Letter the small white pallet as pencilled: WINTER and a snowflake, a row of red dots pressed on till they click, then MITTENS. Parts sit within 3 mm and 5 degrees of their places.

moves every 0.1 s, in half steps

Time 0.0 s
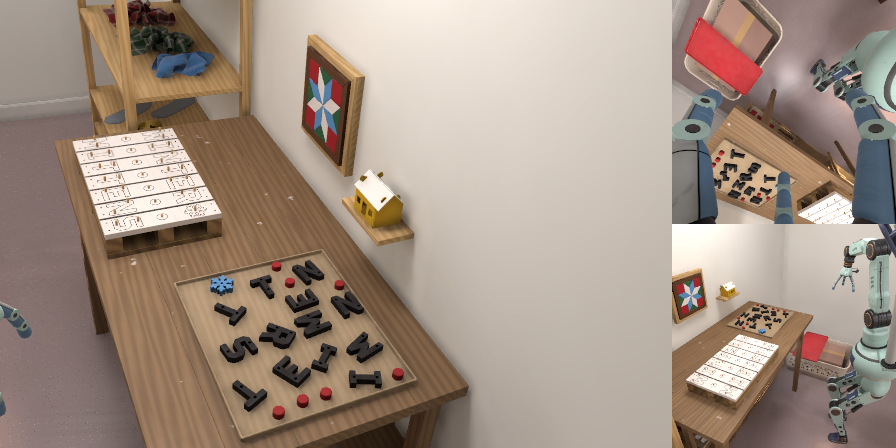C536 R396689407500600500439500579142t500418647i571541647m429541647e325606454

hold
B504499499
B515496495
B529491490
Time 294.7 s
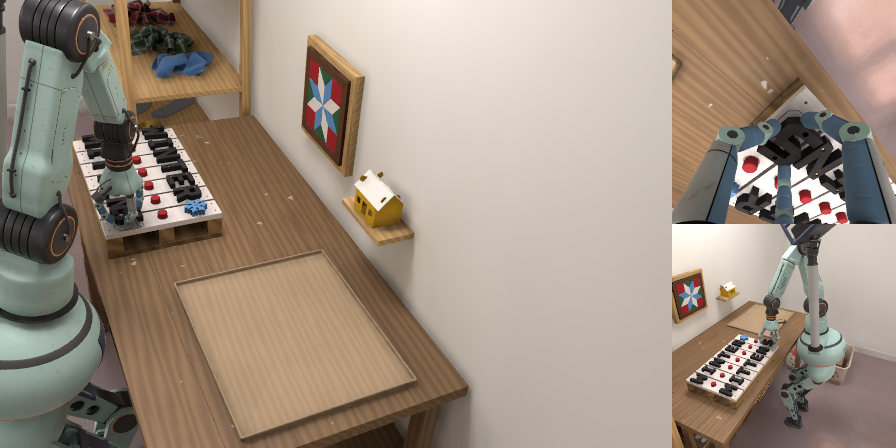C536 R397743575499600503433497574051t500487646i526515646m450529646e396607525

R500510500
R500510500
R500510500
R500510500
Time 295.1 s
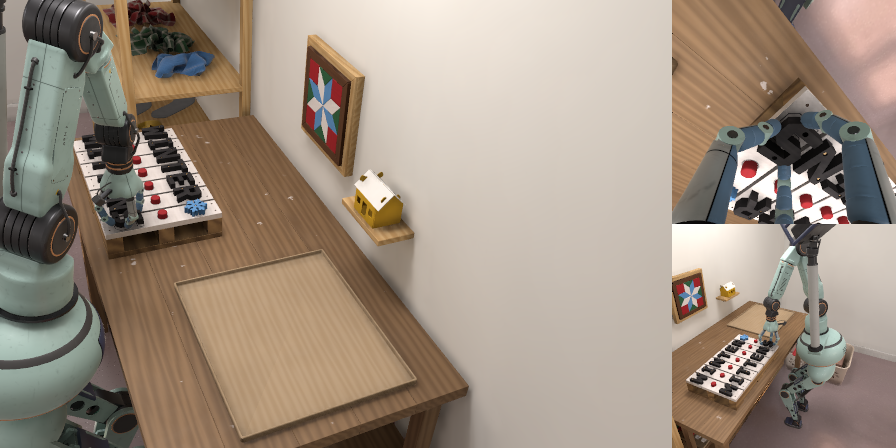C536 R397745575499600503433497574051t500487646i526515646m450529646e396608527

R500510500i489496496m512493499
R500506500
hold
hold
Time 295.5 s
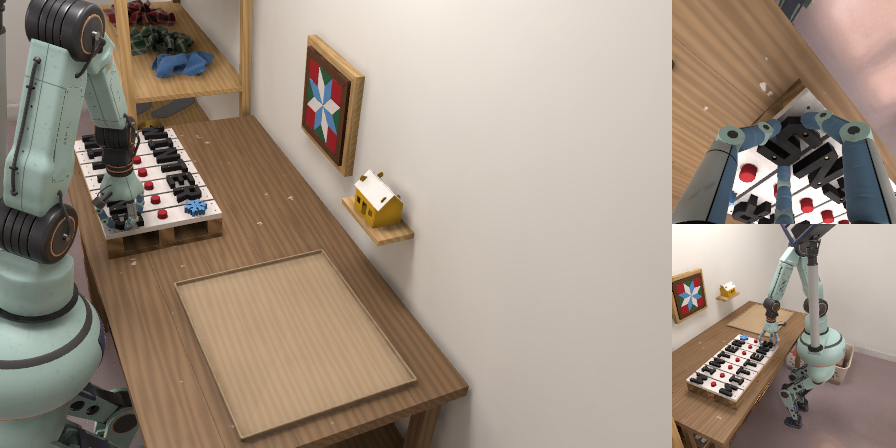C536 R397746575499600503433497574051t500487646i526515646m450529646e396608528

Rt500503499i494498499m507496501
Rt500499500i500499500m501500500
Rt500498500i502501500m498501500
Rt500496500i503502500m497502500
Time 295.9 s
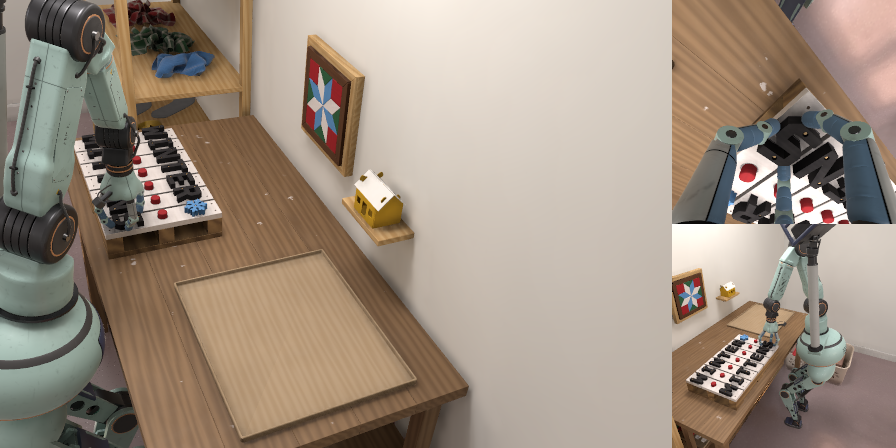C536 R397746575499600503433497574055t500486647i528516646m448530646e396608528

Rt500483500i509506500m492505500
Rt500463500i519511500m482510500
Rt500457500i527516500m483510500
Rt500460500i531518500
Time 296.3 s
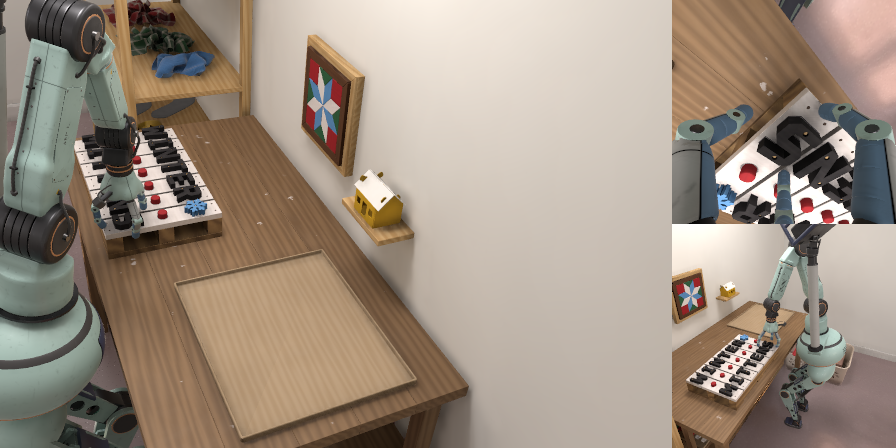C536 R397746575499600503433497574112t500446648i550529647m430540646e396608528

Rt500475499i520512499
Rt500485499
hold
Ri501500500
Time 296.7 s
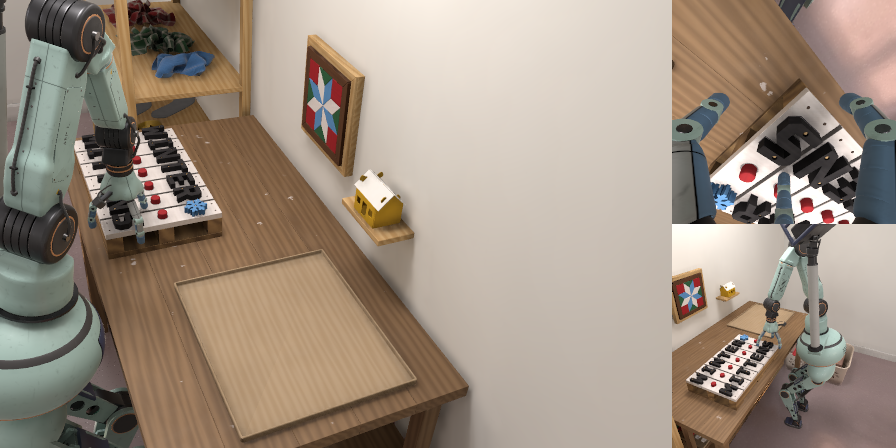C536 R397746575499600503433497574138t500425647i565538646m429541646e396608528

hold
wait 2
Rm503498500
R500494500m506497500
R500484500m506497500
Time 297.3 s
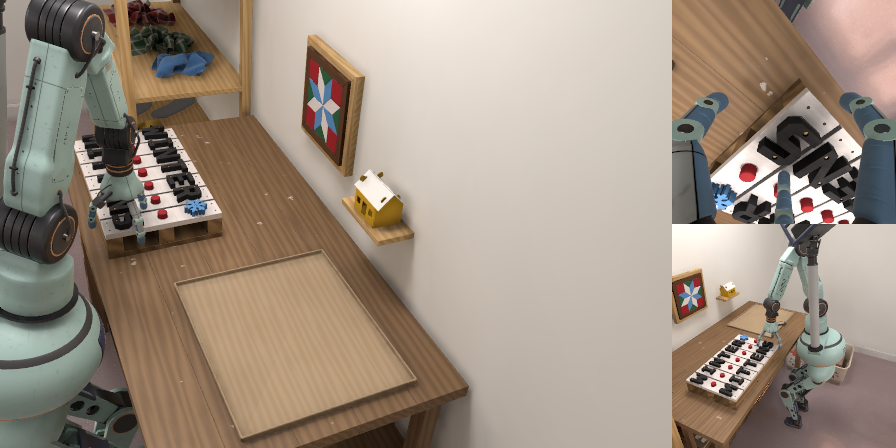C536 R397745575499600503433497574136t500425647i565537647m432539647e396608528

R502466500m503498500
R506444499
R523432497
R551436490
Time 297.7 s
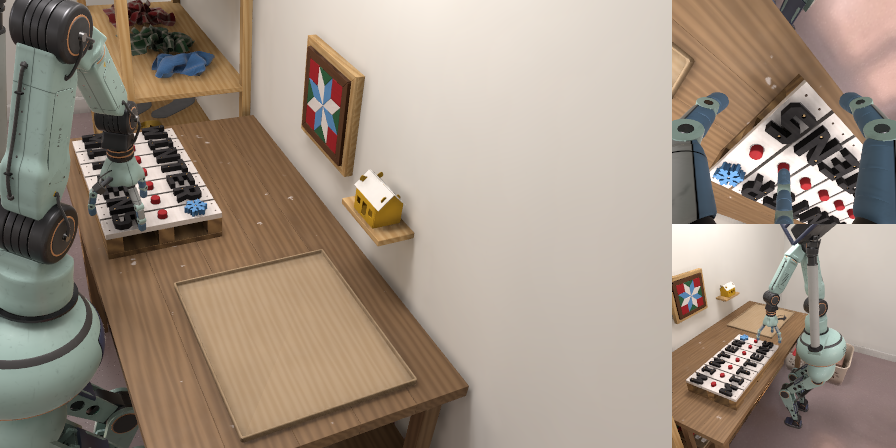C536 R400734575499600503433497574134t500425647i565537647m435537647e394605517

R576448487
R593464487
R599480486498500500500
R603488485
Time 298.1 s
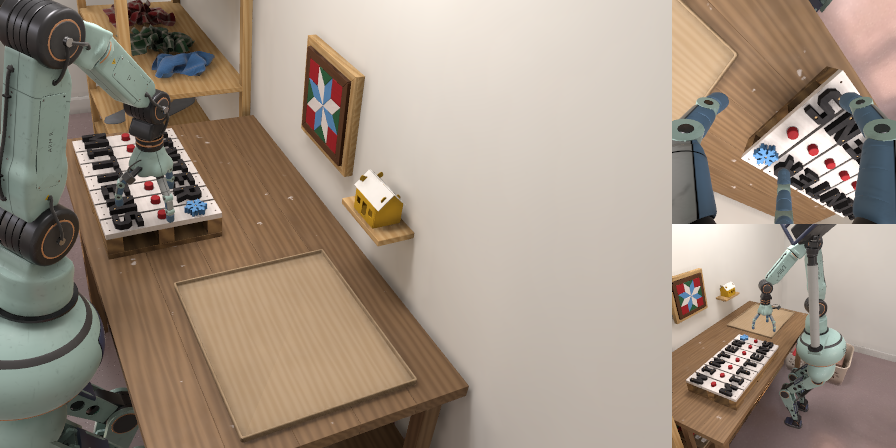C536 R419726572498600503433497574134t500425647i565537647m435537647e394604511

R603492485
R605494485496500497500
R605494485
R606494483
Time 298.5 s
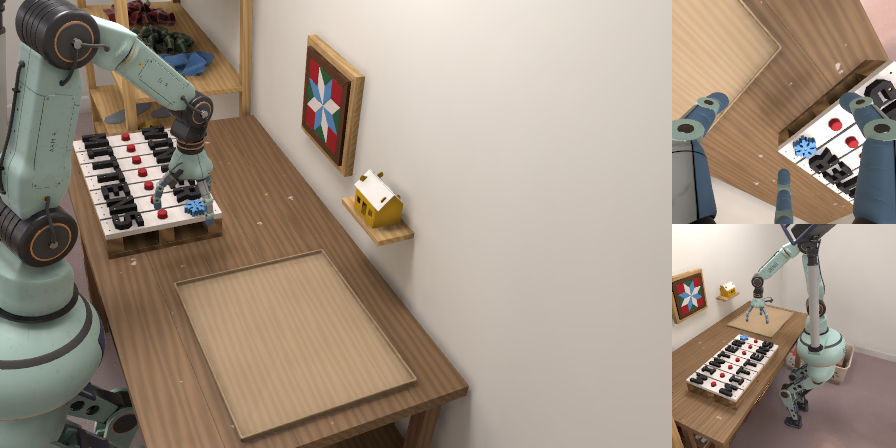C536 R442724568498600502433498574134t500425647i565537647m435537647e399606516

R606494483
R608494484
R605494485
R605494485498500498500
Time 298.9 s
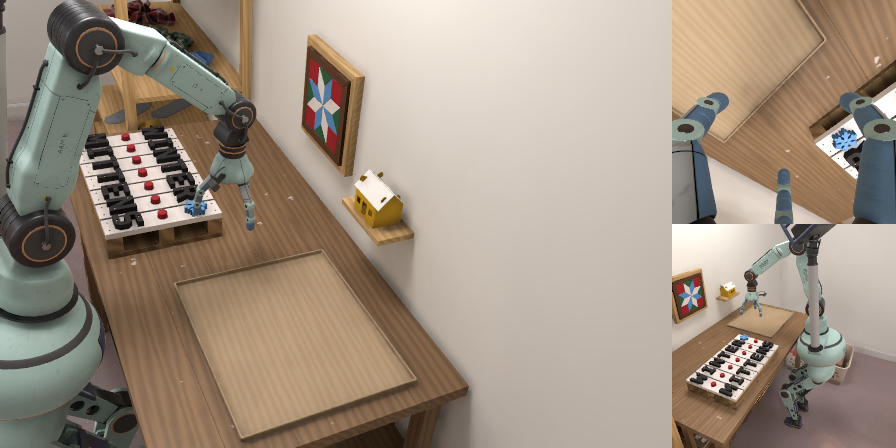C536 R466722564498600501433498574134t500425647i565537647m435537647e409610520

R597496486
R586496488498500498500
R568496490
R542496493
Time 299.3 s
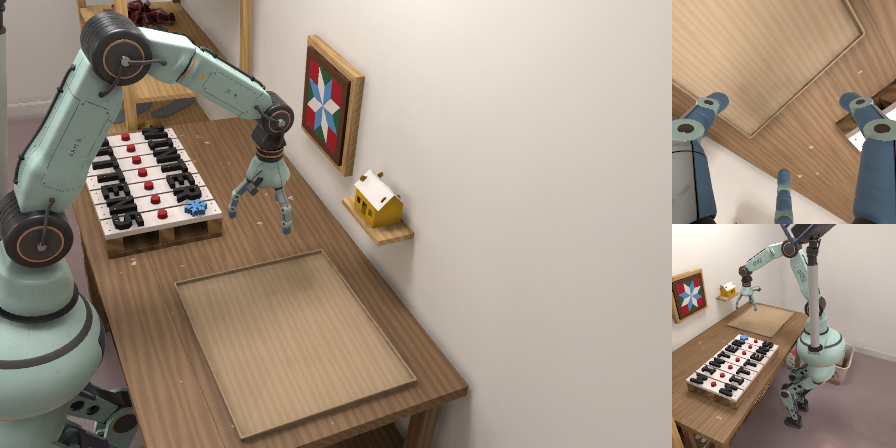C536 R484721561499600500433499574134t500425647i565537647m435537647e419615523

R523498497
hold
hold
hold
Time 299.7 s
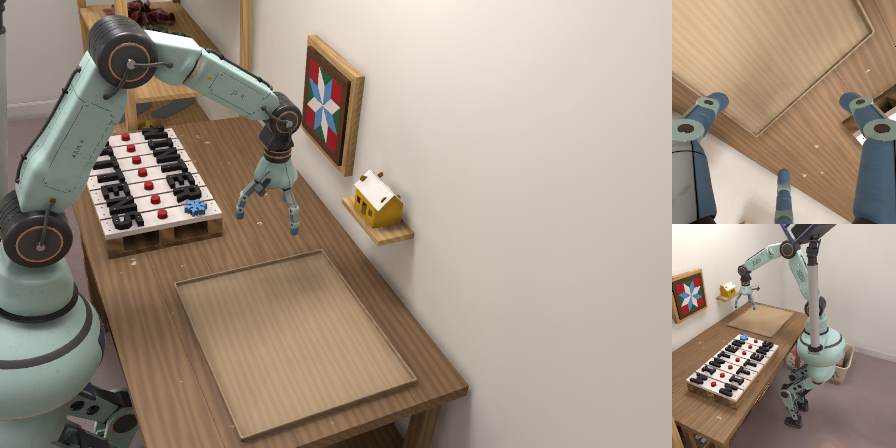C536 R487721561499600500433499574134t500425647i565537647m435537647e421616524

hold
hold
hold
hold
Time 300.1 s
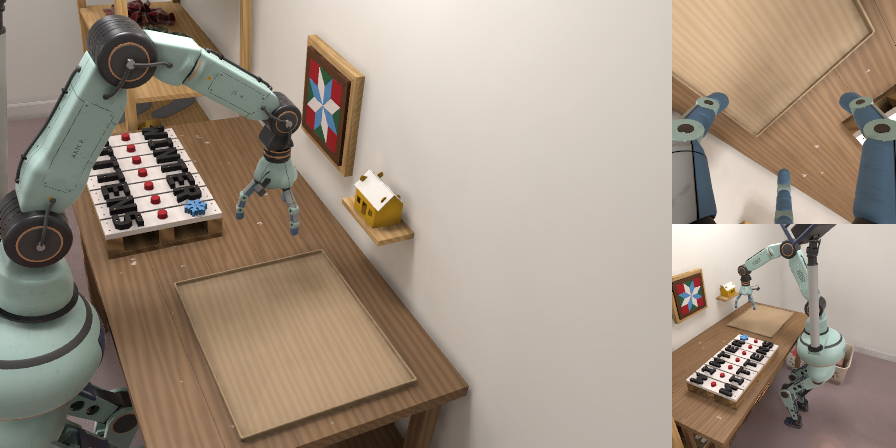C536 R487721561499600500433500574134t500425647i565537647m435537647e421616524

hold
hold
hold
hold
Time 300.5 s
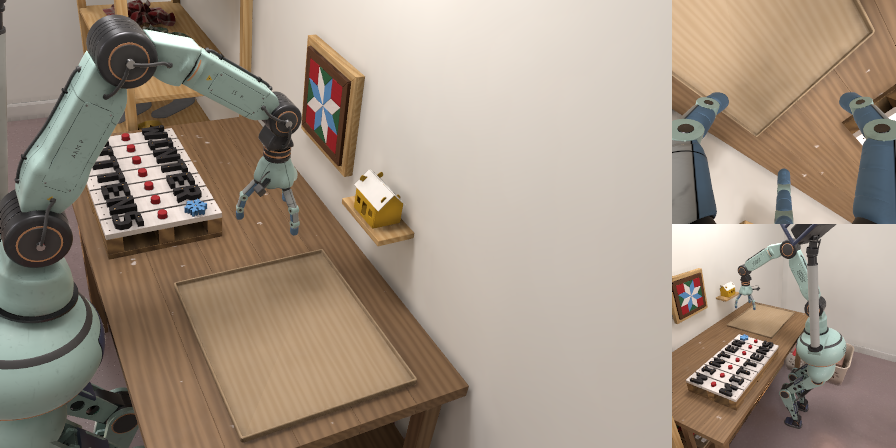C536 R487721561499600500433500574134t500425647i565537647m435537647e421616524

done
